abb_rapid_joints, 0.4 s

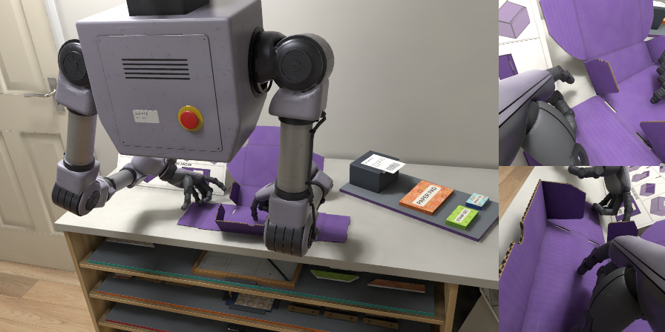R joints -12 -5 96 -149 72 102, 334 -39 17, 2 0 -100, 35 93 1, 52, tips 15 1 124, 25 91 126, 5 44 75, -11 40 66, -27 37 59. L joints -8 21 83 -112 65 158, 359 172 37, -35 -56 -76, -93 33 18, 96, tips 15 38 107, 29 -132 105, 5 -59 110, -12 -54 108, -31 -59 111. Torso joints 634. Base. Camera -794 -418 829, 83 31 -47, 31 -95 -9
T_ROB_R: MoveAbsJ [-12.0,-5.2,96.2,-148.7,72.5,102.2], vmax, fine, tool0;
T_ROB_R: g_MoveTo 51.7;
T_ROB_R: Set_thumb [14.8,0.8,124.4];
T_ROB_R: Set_index [24.5,91.2,125.7];
T_ROB_R: Set_middle [5.0,43.8,74.7];
T_ROB_R: Set_ring [-11.3,39.8,66.0];
T_ROB_R: Set_little [-27.0,37.3,59.3];
T_ROB_L: MoveAbsJ [-7.7,20.8,82.8,-112.4,65.2,158.1], vmax, fine, tool0;
T_ROB_L: g_MoveTo 96.0;
T_ROB_L: Set_thumb [14.7,37.5,106.8];
T_ROB_L: Set_index [29.0,-132.1,104.8];
T_ROB_L: Set_middle [5.0,-59.4,110.3];
T_ROB_L: Set_ring [-11.7,-54.2,107.9];
T_ROB_L: Set_little [-30.5,-58.9,111.1];
Set_torso [634.5];
Set_base [0.0,0.0,0.0];

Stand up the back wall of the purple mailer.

T_ROB_R: MoveAbsJ [-12.4,-4.5,93.2,-146.9,69.7,99.6], vmax, fine, tool0;
T_ROB_R: g_MoveTo 36.9;
T_ROB_R: Set_thumb [14.9,25.7,124.3];
T_ROB_R: Set_index [22.6,74.6,125.7];
T_ROB_R: Set_middle [5.0,43.8,74.8];
T_ROB_R: Set_ring [-11.5,39.7,66.1];
T_ROB_R: Set_little [-27.4,37.9,58.5];
T_ROB_L: MoveAbsJ [-1.8,14.9,77.3,-119.2,70.8,158.4], vmax, fine, tool0;
T_ROB_L: Set_thumb [14.8,37.0,107.2];
T_ROB_L: Set_index [29.1,-132.2,104.7];
T_ROB_L: Set_middle [5.0,-42.6,94.5];
T_ROB_L: Set_ring [-10.1,-37.5,92.0];
T_ROB_L: Set_little [-28.2,-48.3,107.5];
Set_torso [633.0];
Set_base [-0.1,0.0,0.0];
